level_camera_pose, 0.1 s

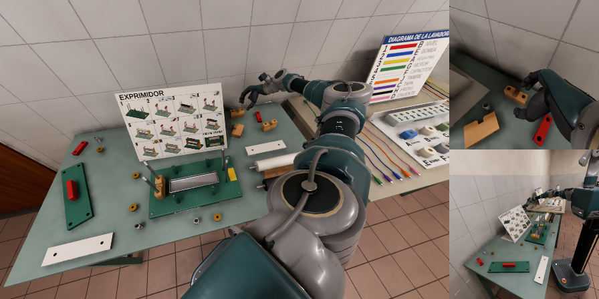R 109 504 673, -46 87 -21, -42 0 91, 52, tips 15 13 124, 24 80 125, 6 80 125, -10 40 66, -21 39 60. Base. Head -44 53. Camera 603, 0 80 59, 100 0 0
R527626418454587479458500591052t500500500i500500500m500500500r500500500l500500500 B500500500 E500500

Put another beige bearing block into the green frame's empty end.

R530626423453587483466500594052t500499500i500501500m500501500r500500501 B499499503
